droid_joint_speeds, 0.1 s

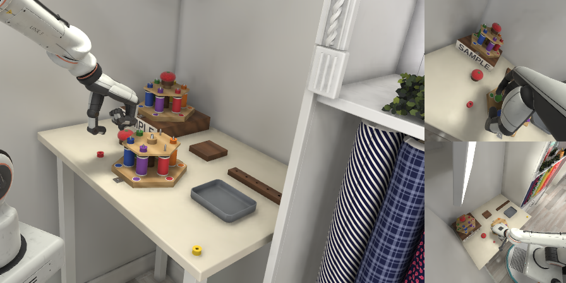R joints -7 -14 134 -47 38 48, 515 1 93, 0 -1 -100, 91 -42 0, 23, tips 24 35 155, 24 98 156, 9 62 105, -14 58 92, -30 55 84. Torso joints 422. Camera -412 -619 587, 86 30 -41, 37 -92 12

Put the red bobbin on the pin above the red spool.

[-0.30, 0.33, 0.04, -0.51, -0.12, 0.86, 0.83, 0.000, 0.000, 0.000, 0.000, 0.000, 0.000, 0.000, 0.000, 0.000, 0.000, 0.000, 0.000, 0.000, 0.000, 0.000, 0.000]
